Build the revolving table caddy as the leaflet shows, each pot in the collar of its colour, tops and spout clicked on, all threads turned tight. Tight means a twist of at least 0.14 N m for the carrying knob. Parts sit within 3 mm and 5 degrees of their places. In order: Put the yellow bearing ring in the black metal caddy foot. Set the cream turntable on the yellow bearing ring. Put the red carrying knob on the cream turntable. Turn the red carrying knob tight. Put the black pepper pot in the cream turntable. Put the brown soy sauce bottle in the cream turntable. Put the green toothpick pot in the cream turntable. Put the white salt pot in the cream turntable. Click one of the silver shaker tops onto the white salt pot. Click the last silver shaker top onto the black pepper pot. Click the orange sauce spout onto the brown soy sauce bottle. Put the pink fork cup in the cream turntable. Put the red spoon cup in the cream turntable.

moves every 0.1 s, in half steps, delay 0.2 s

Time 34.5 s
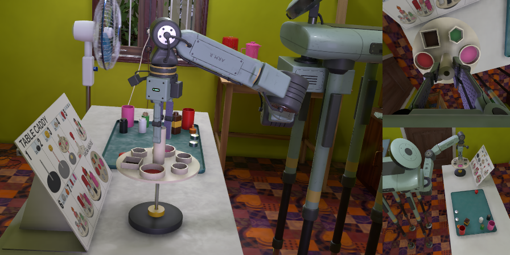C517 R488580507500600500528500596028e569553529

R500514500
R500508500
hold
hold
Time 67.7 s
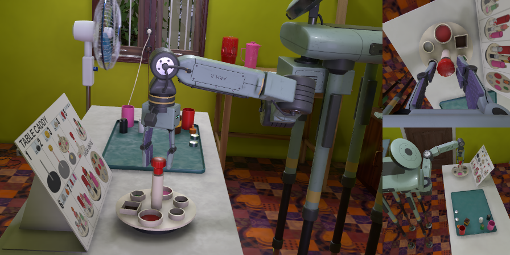C517 R488597507500600500400500509046e574553528

R500502500502394501500
R500500500500392500500e500500500
R500500500500390500500e499504497
R500500500500394500500
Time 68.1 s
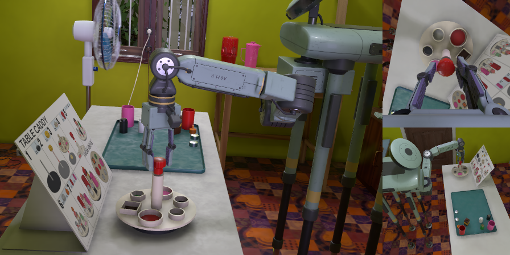C517 R488597507500600500426500433046e574553528

R500500500500400500500e501496503
R500500500500438500500
hold
hold
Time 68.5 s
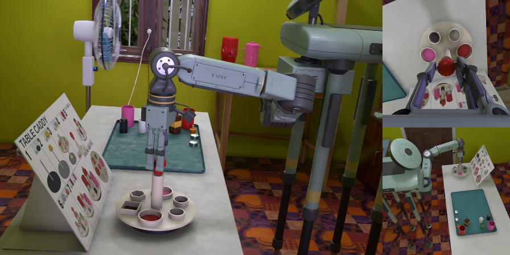C517 R488597507500600500483500401046e574553528

R500500500500500500460
R500500500500500500460
R500500500500500500460
R500500500500500500460
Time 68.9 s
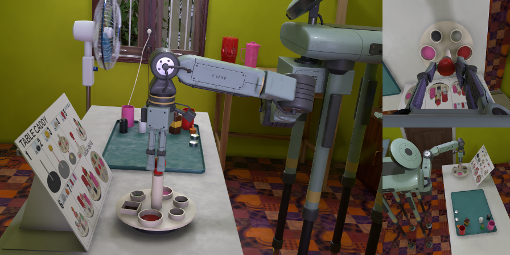C517 R488597507500600500485500401041e574553529

hold
hold
R500500500500508500500
R500500500500546500500
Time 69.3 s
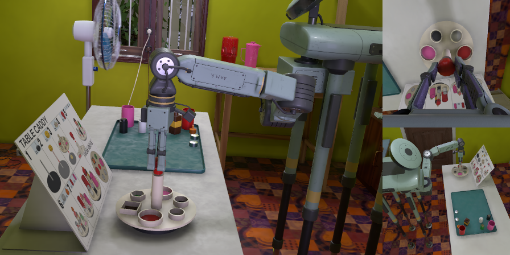C517 R488597507500600500484500401036e574553529

R500500500500586500500
R500500500500604500500
R501500498500606500500
R501500498500606500500
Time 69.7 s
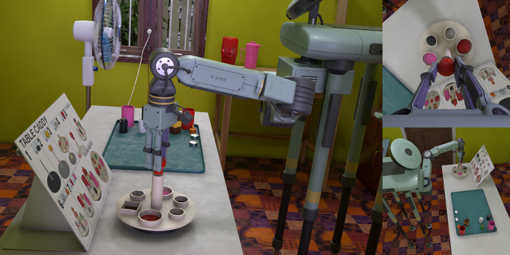C517 R488597507500600500435500424036e574556527

R501498498499608502500
R501498498499610502500
R499498497500608500500
R499498497500606500500
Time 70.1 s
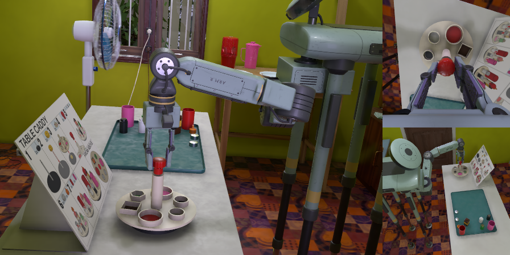C517 R488597507500600500400500505036e574559526

R499498497499608502500e501506498
R498498499499610502500e502496501
R498498499499608502500
R498498499499608502500
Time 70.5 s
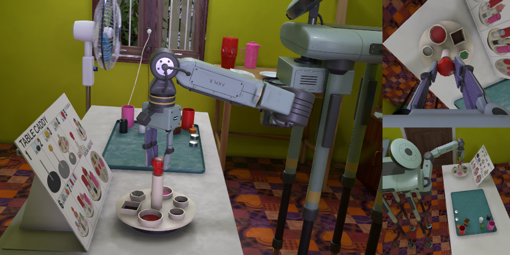C517 R488597507501600500428500570036e573561526

R498498499499606502500e500496500
R498498499499610502500e501488503
R498498499500606500500
R498498499502610501500
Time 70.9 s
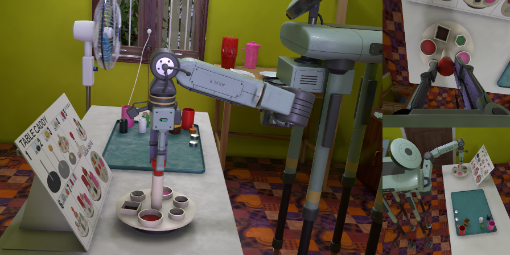C517 R489597507500600500502500600036e573560526

R497498501502610501500e502500501
R497498501502606501500e501488504
R497498501502610501500
R497498501500610500500
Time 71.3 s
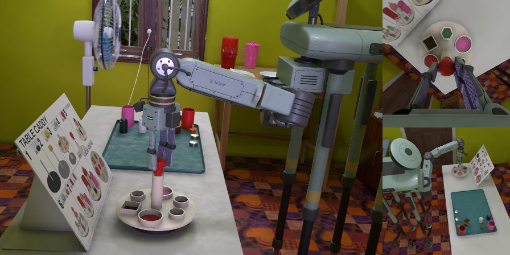C517 R488597507500600500574500567036e573560526

R497498501500608500500e496504499
R499498502502608501500e501488503
R499498502500608500500
R499498502500610500500
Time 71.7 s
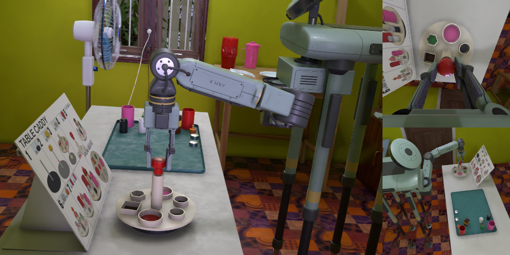C517 R488597507500600500600500491036e573561526

R499498502500610500500
R499498502500608500500
R499498502500600500500
R502498501500564500500
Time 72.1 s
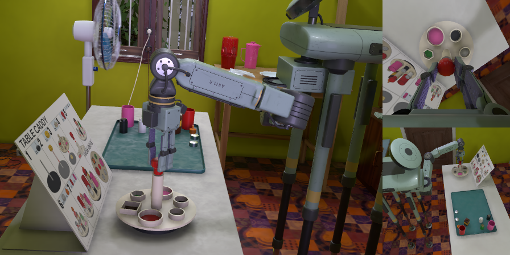C517 R488597507500600500553500415036e573563525

hold
hold
hold
R500498500500500500510
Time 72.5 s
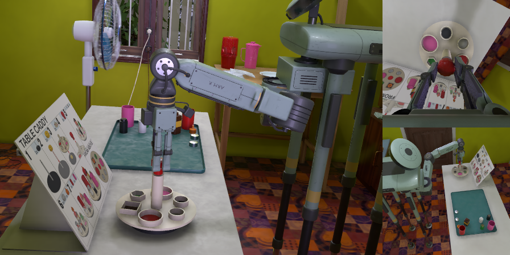C517 R488597507500600500536500407036e572564525

hold
hold
hold
R500500500
hold
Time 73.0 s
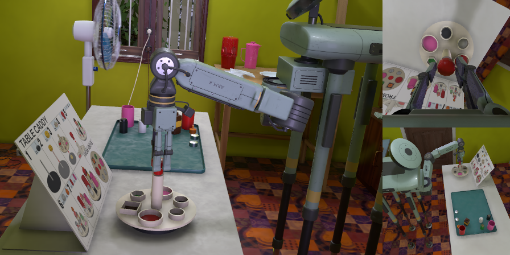C517 R488597507500600500536500407046e572564525

R500500500500476500500
R500500500500434500500
R500500500500406500500
R500500500500398500500
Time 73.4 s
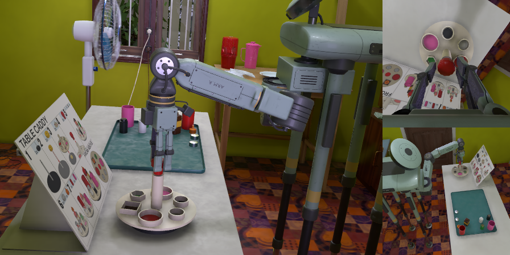C517 R488597507500600500556500417046e572563525

R502500501500396500500
R502500501500396500500
R500500500502398501500
R498500499502400501500
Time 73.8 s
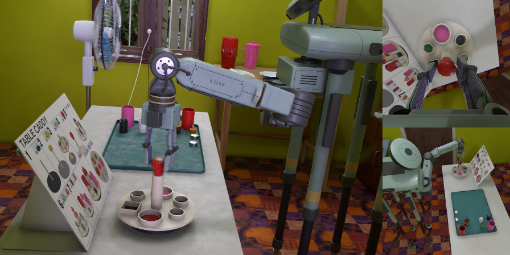C517 R488597507500600500598500482046e573560526

R500498500500398500500
R500498500500396500500e504476508
R500500500500398500500
R500500500500398500500
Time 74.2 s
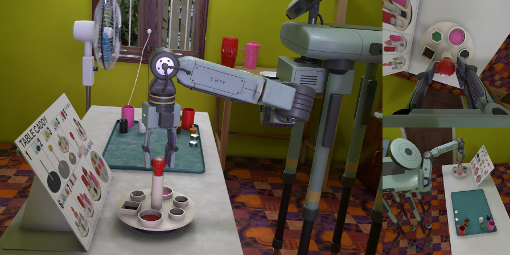C517 R488597507500600500583500556046e574557527

R500500500500398500500
R501500498500398500500e502498501
R500500500500398500500
R500500500500396500500e501496503
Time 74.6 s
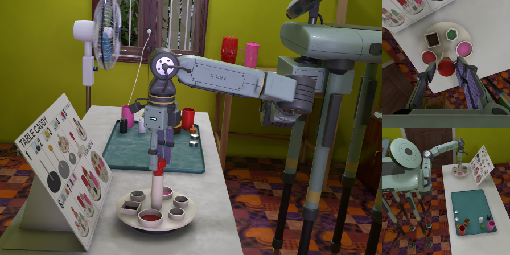C517 R488597507500600500520500598046e574554528

R500498500500422500500
R500500500500462500500
hold
hold
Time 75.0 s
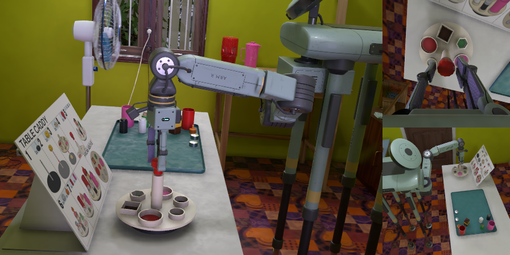C517 R488597507500600500464500593046e574553529

R500500500500500500460
R500500500500500500460
R500500500500500500460
R500500500500502500460
R500500500500502500490
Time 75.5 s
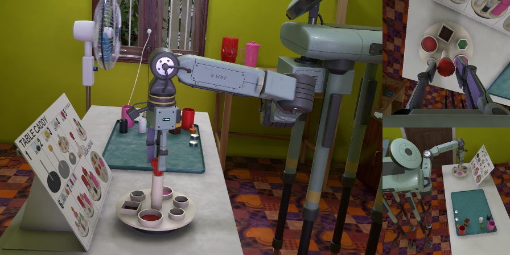C517 R488597507500600500464500593038e574553529

R500500500500500500490
R500500500500500500490
hold
R500500500500522500500
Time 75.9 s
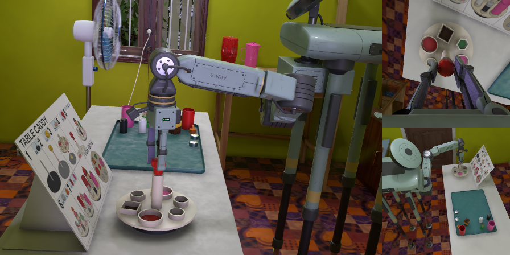C517 R488597507500600500465500594036e574553529

R500500500500564500500
R500500500500592500500
R500500500500598500500
R500500500500600500500
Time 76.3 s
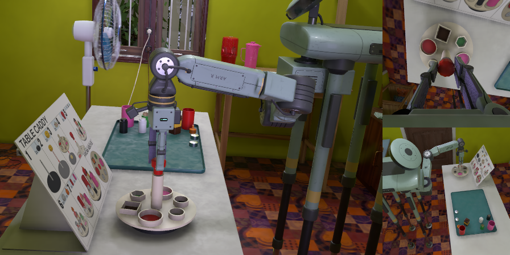C517 R488597507500600500496500600036e574555528

R500500500500600500500
R500500500500602500500
R500500500500602500500
R500500500500598500500
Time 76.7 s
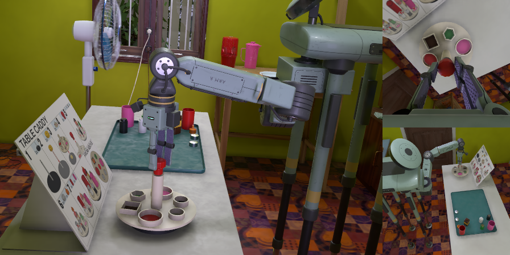C517 R488597507500600500566500575036e573559526

R501500498500600500500
R501500498500602500500
R499498497500600500500e503490503
R498498499500600500500
